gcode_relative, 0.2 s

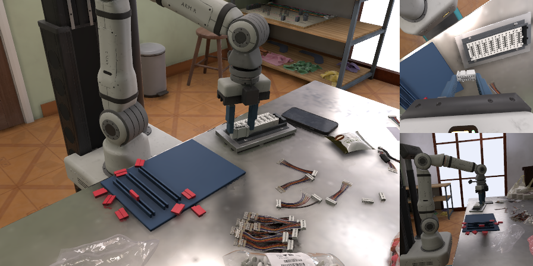R 426 83 830, 0 0 -100, 47 89 0, 43. Camera 871 -530 1271, -58 62 -52, 72 69 1

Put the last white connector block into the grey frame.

G91 G1 X-0.8 Y31.6 Z6.2 A-0.1 B-0.1 C18.8 S33.7
